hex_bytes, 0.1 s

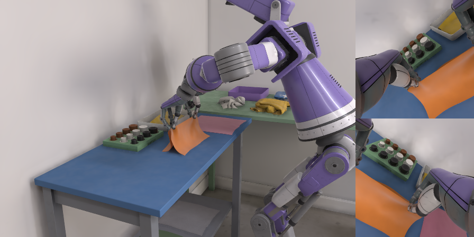R 48 384 1393, -1 100 0, -90 -1 44, 0, tips 15 31 124, 18 44 123, 6 45 63, -11 43 56. L -25 384 1245, 0 100 0, 86 0 -51, 0, tips 12 -47 124, 22 -55 127, 5 -61 123, -13 -51 122. Base. Camera 484, -1 27 96, 100 2 0

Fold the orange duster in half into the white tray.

7C98507AA800800800FFF8008008008008008008008008008008008008337C57AE800800800FFF800800800800800800800800800800800800800800800
